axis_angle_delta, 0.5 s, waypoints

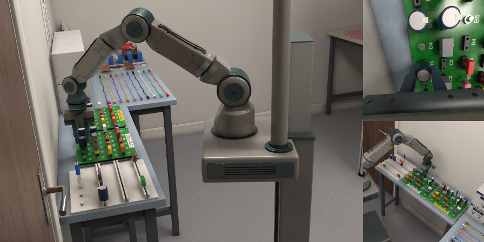R 644 -76 60, 1 0 -100, -95 -31 -1, 29. Base. Camera 103 1454 725, 9 -93 -36, -100 -7 -6

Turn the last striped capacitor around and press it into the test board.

position: 0.0 0.0 1.3; rotation: 0.34 0.94 -0.01 0.5; gripper: 4.2
base: 0.0 0.0 0.0
